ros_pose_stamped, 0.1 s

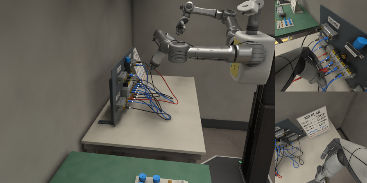R 464 -497 464, -13 74 -66, 60 -47 -64, 12, tips 16 31 122, 18 71 124, 7 47 80, -11 43 71. L 667 -41 285, 43 -42 -80, -18 -91 38, 0, tips 18 -39 122, 20 -61 123, 7 -49 67, -11 -47 60. Base. Camera 471 1555 759, 16 -91 -37, -99 -17 0
right_pose: {position: {x: 0.4644, y: -0.4969, z: 0.4644}, orientation: {x: -0.856, y: -0.317, z: -0.073, w: 0.403}}
right_gripper: {position: 0.0121}
right_thumb: {thumb_x: 0.0164, thumb_y: 0.0307, thumb_z: 0.1222}
right_index: {index_x: 0.0177, index_y: 0.0711, index_z: 0.1235}
right_middle: {middle_x: 0.0068, middle_y: 0.0469, middle_z: 0.0804}
right_ring: {ring_x: -0.0109, ring_y: 0.0435, ring_z: 0.0714}
left_pose: {position: {x: 0.6673, y: -0.0409, z: 0.2847}, orientation: {x: 0.948, y: -0.043, z: 0.234, w: 0.211}}
left_gripper: {position: 0.0001}
left_thumb: {thumb_x: 0.0178, thumb_y: -0.0387, thumb_z: 0.1218}
left_index: {index_x: 0.0196, index_y: -0.0608, index_z: 0.1230}
left_middle: {middle_x: 0.0072, middle_y: -0.0492, middle_z: 0.0674}
left_ring: {ring_x: -0.0107, ring_y: -0.0467, ring_z: 0.0595}
base: {forward: 0.0000, left: 0.0000, turn_left: 0.000}

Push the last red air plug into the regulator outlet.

right_pose: {position: {x: 0.4644, y: -0.4969, z: 0.4644}, orientation: {x: -0.855, y: -0.317, z: -0.073, w: 0.403}}
right_thumb: {thumb_x: 0.0163, thumb_y: 0.0302, thumb_z: 0.1222}
right_index: {index_x: 0.0176, index_y: 0.0715, index_z: 0.1236}
right_middle: {middle_x: 0.0068, middle_y: 0.0470, middle_z: 0.0806}
right_ring: {ring_x: -0.0109, ring_y: 0.0435, ring_z: 0.0711}
left_pose: {position: {x: 0.7086, y: -0.0356, z: 0.2767}, orientation: {x: 0.946, y: 0.026, z: 0.250, w: 0.207}}
left_gripper: {position: 0.0000}
left_thumb: {thumb_x: 0.0207, thumb_y: -0.0663, thumb_z: 0.1076}
left_index: {index_x: 0.0243, index_y: -0.0359, index_z: 0.1060}
left_middle: {middle_x: 0.0073, middle_y: -0.0492, middle_z: 0.0675}
left_ring: {ring_x: -0.0107, ring_y: -0.0464, ring_z: 0.0595}
